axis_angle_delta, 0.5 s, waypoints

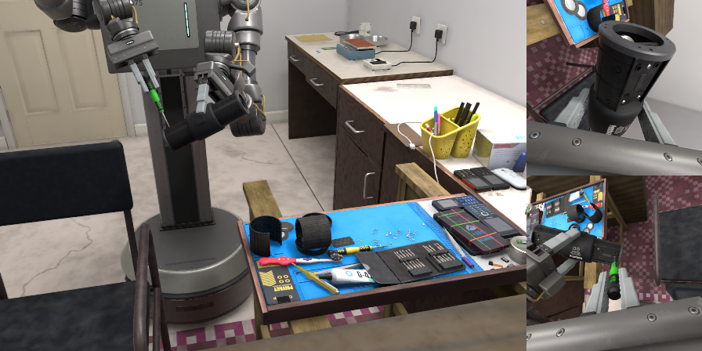R 499 -32 299, 49 33 -81, 23 -94 -24, 16. L 571 99 233, 72 -24 -65, 50 -47 73, 69. Camera 1620 47 611, -88 15 -46, 18 98 -3

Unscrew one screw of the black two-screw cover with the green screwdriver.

right position: -0.4 -0.3 0.6; rotation: 0.46 0.36 -0.81 6.1; gripper: 0.0
left position: -0.1 -0.1 0.2; rotation: -0.96 0.07 -0.28 1.0; gripper: 5.0
